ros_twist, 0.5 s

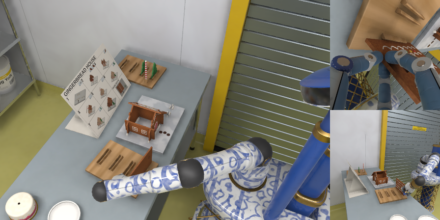R 511 203 84, -8 -63 -77, -9 -77 64, 5, tips 0 -12 145, 8 4 146, -9 4 146. Base. Camera 148 787 1313, 23 -63 -74, -93 -38 3

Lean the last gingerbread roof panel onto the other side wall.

twist: {linear: {x: 0.002, y: -0.052, z: 0.151}, angular: {x: 0.22, y: 0.33, z: 0.38}}
gripper: {position: 0.000}
thumb: {thumb_x: 0.000, thumb_y: 0.000, thumb_z: 0.000}
index: {index_x: -0.002, index_y: 0.000, index_z: 0.000}
middle: {middle_x: 0.002, middle_y: 0.000, middle_z: -0.001}
cmd_vel: {linear: {x: 0.000, y: 0.000}, angular: {z: 0.000}}
